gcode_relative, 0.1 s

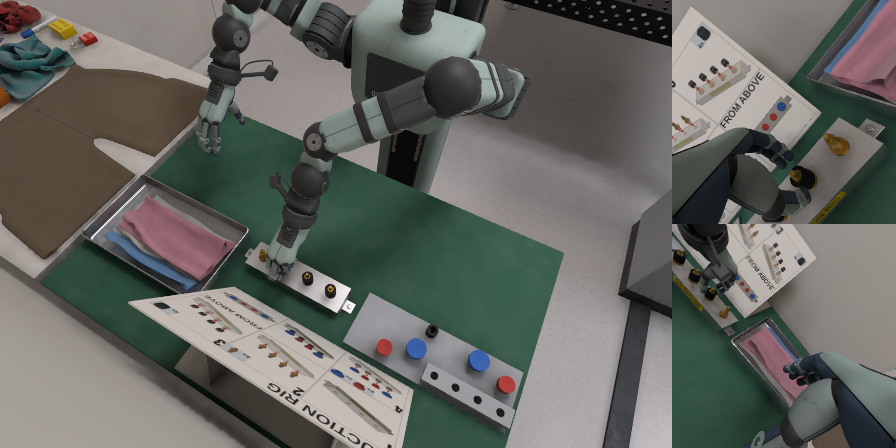R 430 -248 176, -1 0 -100, 100 1 -1, 81, tips 12 -11 103, 18 88 105, 4 90 105, -11 90 102. L 579 -14 62, 1 -1 -100, -100 -2 -1, 34, tips 12 -16 104, 20 -62 105, 5 -63 105, -9 -34 55. Base. Camera 832 267 802, -45 -27 -85, -51 86 -1

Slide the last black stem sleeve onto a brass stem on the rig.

T2 G91 G1 X-1.0 Y11.4 Z5.7 A0.1 B0.6 C0.5 S33.8
